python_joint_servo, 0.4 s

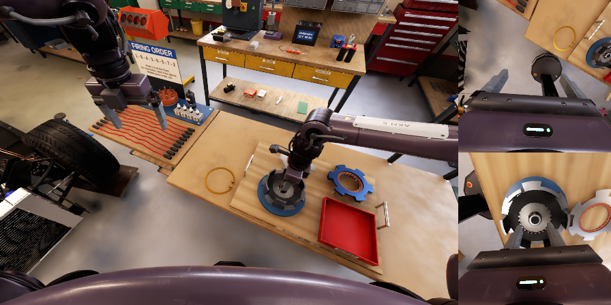R joints 95 47 -113 105 -71 -1 81, 450 -210 125, 0 0 -100, 92 -40 -1, 51. L joints 152 39 -135 107 -78 42 143, 450 241 405, 0 0 -100, 0 -100 0, 110. Torso joints 872. Base. Camera 132 2 696, 62 2 -78, 3 -100 0
right.servo_j([1.659, 0.814, -1.964, 1.837, -1.234, -0.025, 1.414])
right.gripper.move(0.051)
left.servo_j([2.655, 0.683, -2.364, 1.872, -1.369, 0.736, 2.504])
left.gripper.move(0.110)
torso.move(0.872)
base.move(0.000, 0.000, 0.000)

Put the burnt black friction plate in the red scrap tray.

right.servo_j([1.617, 0.799, -1.977, 1.805, -1.198, -0.050, 1.388])
left.servo_j([2.655, 0.683, -2.364, 1.871, -1.369, 0.736, 2.504])
